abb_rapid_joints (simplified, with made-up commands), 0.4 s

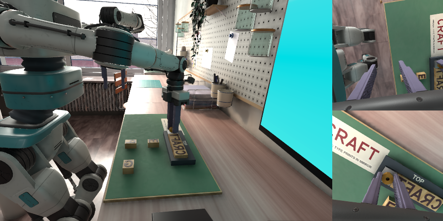R joints 82 9 -95 67 -95 81 -149, 526 -26 791, 0 0 -100, 46 -89 0, 28. L joints 105 21 -89 126 -75 87 19, 281 41 950, 0 0 -100, 100 9 0, 58. Torso joints 319. Base. Camera 458 -713 1104, 5 94 -32, 100 -4 4
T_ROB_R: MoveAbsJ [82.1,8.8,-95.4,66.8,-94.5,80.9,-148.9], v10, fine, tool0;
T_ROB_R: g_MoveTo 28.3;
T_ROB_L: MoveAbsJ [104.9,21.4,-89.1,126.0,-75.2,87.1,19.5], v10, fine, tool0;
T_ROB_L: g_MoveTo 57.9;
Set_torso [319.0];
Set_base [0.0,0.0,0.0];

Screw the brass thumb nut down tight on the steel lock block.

T_ROB_R: MoveAbsJ [81.4,9.0,-94.2,67.0,-95.6,81.5,-98.1], v20, fine, tool0;
T_ROB_R: g_MoveTo 21.2;
